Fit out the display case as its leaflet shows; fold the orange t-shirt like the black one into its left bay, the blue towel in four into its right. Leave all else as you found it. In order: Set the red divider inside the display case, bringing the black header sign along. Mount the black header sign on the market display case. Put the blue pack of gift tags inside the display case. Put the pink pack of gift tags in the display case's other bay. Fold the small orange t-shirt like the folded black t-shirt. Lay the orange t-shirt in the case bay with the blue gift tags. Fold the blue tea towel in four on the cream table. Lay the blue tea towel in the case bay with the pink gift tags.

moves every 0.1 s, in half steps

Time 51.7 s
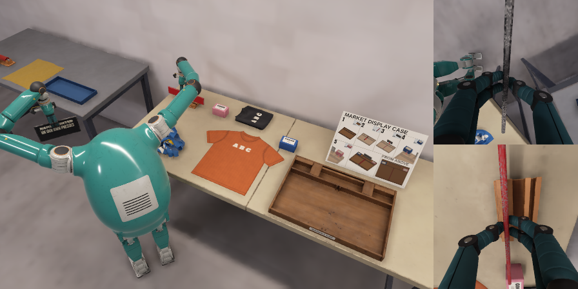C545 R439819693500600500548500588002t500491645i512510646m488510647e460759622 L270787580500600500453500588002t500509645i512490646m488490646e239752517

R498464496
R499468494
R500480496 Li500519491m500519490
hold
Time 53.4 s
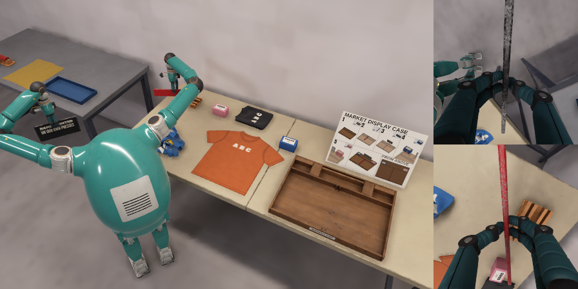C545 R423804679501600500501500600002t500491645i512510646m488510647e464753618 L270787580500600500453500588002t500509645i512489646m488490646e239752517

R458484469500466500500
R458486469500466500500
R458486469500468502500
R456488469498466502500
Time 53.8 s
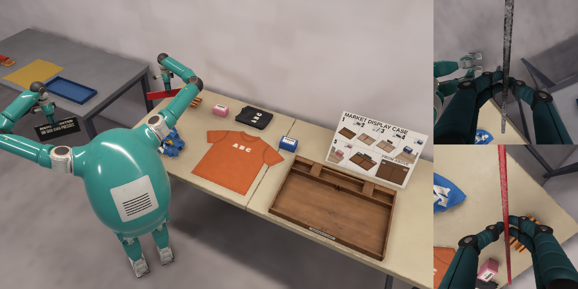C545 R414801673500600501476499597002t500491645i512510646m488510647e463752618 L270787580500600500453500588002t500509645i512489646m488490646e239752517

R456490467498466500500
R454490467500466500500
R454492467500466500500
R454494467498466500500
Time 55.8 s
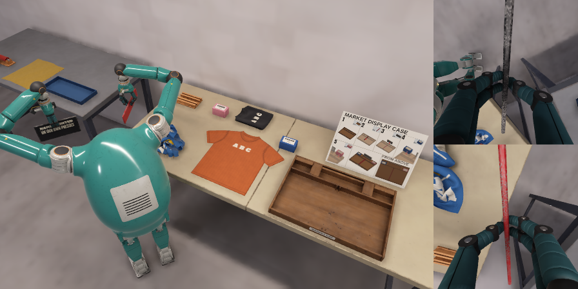C545 R360795634500600500400500504002t500491645i512510646m488510647e433750631 L270787580500600500453500588002t500509645i512489646m488490646e239752517

R443498462500466500500
R441498463500466500500
R441498461500466500500
R443498460500468500500
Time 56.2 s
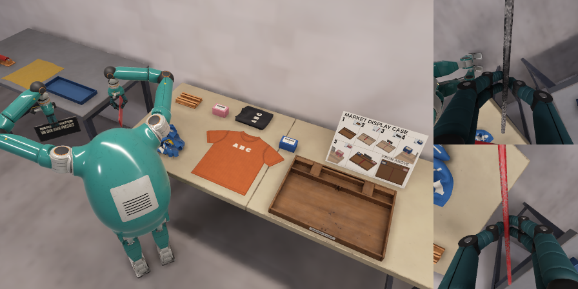C545 R348795626500600500402500478002t500491645i512510646m488510647e420751632 L270787580500600500453500588002t500509645i512489646m488490646e239752517

R443498460500468502500e439494499
R441498461500466502500e439494495
R443500462500468500500e439498493
R465500476500480500500
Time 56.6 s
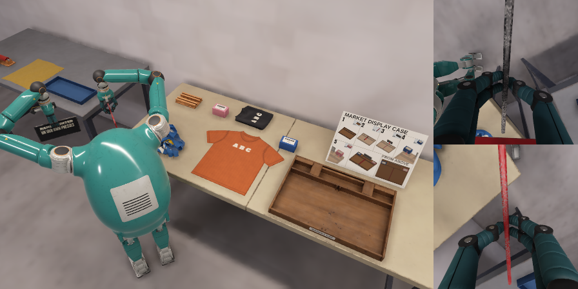C545 R335795617500600500411500455002t500491645i512510646m488510647e406750631 L270787580500600500453500588002t500509645i512489646m488490646e239752517

hold
hold
hold
hold
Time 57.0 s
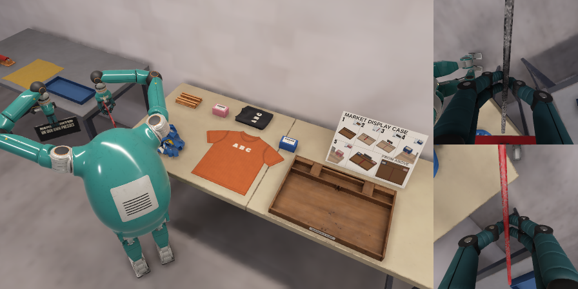C545 R334794616500600500412500452002t500491645i512510646m488510647e405750631 L270787580500600500453500588002t500509645i512489646m488490646e239752517

Lt500476486 B498499495
B496497486
B493495476
B489494467
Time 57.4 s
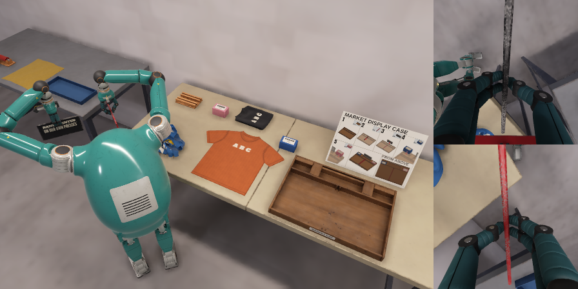C545 R338794617500600500411500455002t500491645i512510646m488510647e412750629 L273787582500600500455500589002t500508645i512489646m488490646e241752521

B486492458
B484491450
B481490442
Rt500524486i500479490m500478489 B479489436
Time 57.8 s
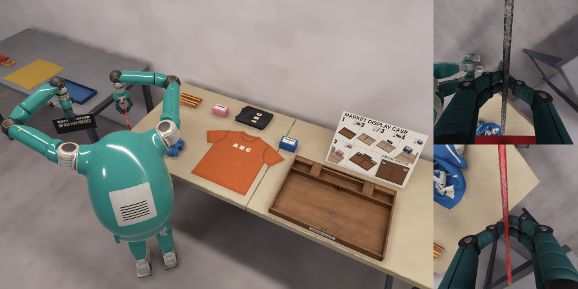C545 R359794617500600500406500467002t500491645i512510646m488510647e436750618 L290787591500600500467500595002t500508645i512489646m488490646e251752536

B477487430
B476487426
B475486422
B474486420
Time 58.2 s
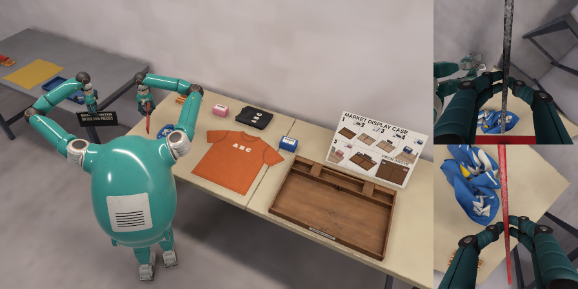C545 R398794610500600500400500491002t500491645i512510646m488510647e469750595 L324787602500600500492500600002t500508645i512489646m488490646e270752557

B474486420
B474486420
B474486421
B475487424
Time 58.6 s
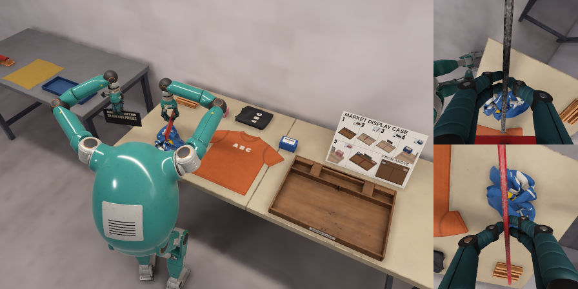C545 R433794595500600501401500516002t500491645i512510646m488510647e498750563 L359787605500600500516500599002t500508645i512489646m488490646e296752573

B476488428
B478488433
B481489439
B483490446
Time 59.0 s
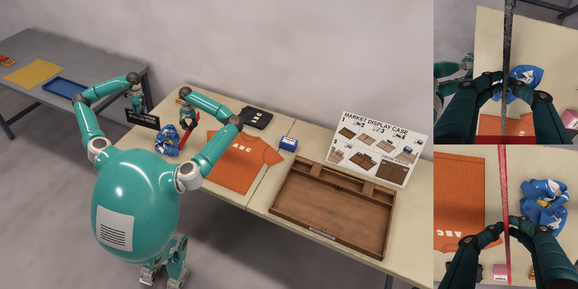C545 R458794575500600501407499535002t500491645i512510646m488510647e516750531 L389787600500600500536500593002t500508645i512489646m488490646e320752582

B485492454
B488493463
B491495471
B494496481
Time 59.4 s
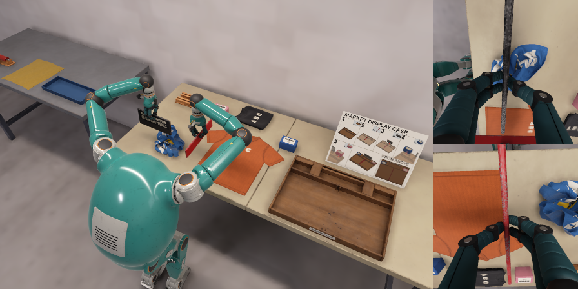C545 R470794562500600501411500546002t500491645i512510646m488510647e523750511 L404787595500600500546500589002t500508645i512489646m488490646e335752585

B497498491
hold
B500498501
B501496500
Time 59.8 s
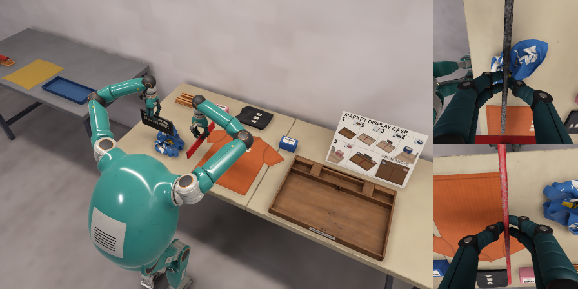C545 R472794560500600501412500548002t500491645i512510646m488510647e524750508 L407787594500600500548500588002t500508645i512489646m488490646e337752585

B500494500
B500492500
B500490500
B500488500
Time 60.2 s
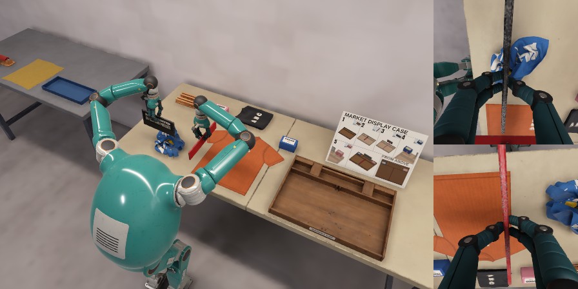C545 R475794558500600501412500548002t500491645i512510646m488510647e527750506 L410787592500600500548500588002t500508645i512489646m488490646e340752584

B500486500
B500485500
B500483500
B500481500
